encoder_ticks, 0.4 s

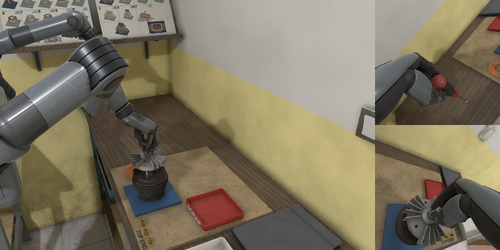R joints 120 35 -108 117 85 -80 140, 505 21 219, -1 0 -100, 80 -60 -1, 2, tips 17 38 123, 24 57 125, 6 55 124, -13 42 57. L joints 112 118 -95 111 113 -67 -6, 500 447 398, 0 0 -100, -94 34 0, 20, tips 16 -28 124, 25 -67 125, 6 -61 123, -14 -43 57. Torso joints 723. Base. Camera 223 -862 738, 40 81 -43, 89 -45 -2
3413,2443,825,3380,3010,1133,3637,2,17,38,123,24,57,125,6,55,124,-13,42,57,3325,3394,968,3308,3331,1286,1985,20,16,-28,124,25,-67,125,6,-61,123,-14,-43,57,723,0,0,2048

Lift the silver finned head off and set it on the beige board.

3418,2528,805,3440,2985,1140,3618,0,19,54,117,24,49,122,6,48,121,-13,41,57,3326,3396,971,3312,3329,1285,1989,5,19,-42,120,24,-55,121,6,-59,123,-14,-43,57,723,0,0,2048
